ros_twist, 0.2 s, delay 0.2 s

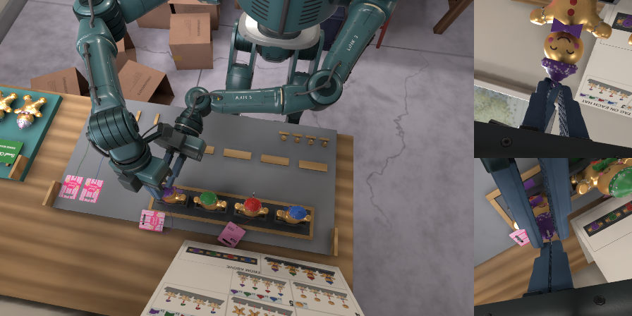R 634 -222 169, 28 15 -95, 19 96 21, 1. L 603 -214 166, 96 -20 -17, 20 98 -1, 15. Base. Camera 733 -22 746, -35 -6 -94, -17 98 1

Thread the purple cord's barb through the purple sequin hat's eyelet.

right_twist: {linear: {x: -0.005, y: -0.001, z: 0.000}, angular: {x: 0.00, y: 0.00, z: 0.00}}
right_gripper: {position: 0.000}
left_twist: {linear: {x: 0.000, y: 0.000, z: 0.000}, angular: {x: 0.00, y: 0.00, z: 0.00}}
left_gripper: {position: 0.015}
cmd_vel: {linear: {x: 0.000, y: 0.000}, angular: {z: 0.00}}
